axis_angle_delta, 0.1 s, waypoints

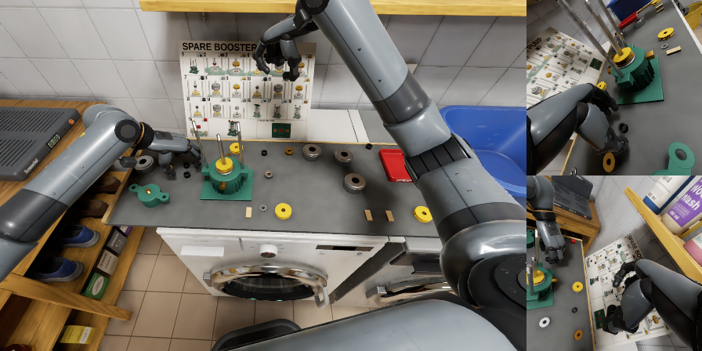R 621 -155 276, -1 0 -100, 81 58 0, 20, tips 17 21 108, 26 71 109, 6 44 74, -13 40 66. L 583 119 54, 1 0 -100, -34 94 0, 52, tips 17 -12 124, 27 -81 125, 6 -81 125, -13 -40 66. Base. Head -12 52. Camera 124 -16 546, 61 -13 -78, -21 -98 0

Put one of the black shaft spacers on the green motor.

right position: 0.0 0.0 0.0; rotation: 0.15 -0.44 -0.89 0.3; gripper: 2.0; thumb: 0.0 0.0 0.0; index: 0.0 0.0 0.0; middle: 0.0 0.0 -0.1; ring: 0.0 0.0 -0.1
left position: 0.1 0.0 0.0; rotation: 0.25 -0.40 0.88 0.1; gripper: 5.0; thumb: 0.0 -0.3 0.0; index: -0.1 0.3 0.0; middle: 0.0 0.3 0.0; ring: 0.0 0.0 -0.1
base: 0.0 0.0 0.0
head: -0.7 -0.3
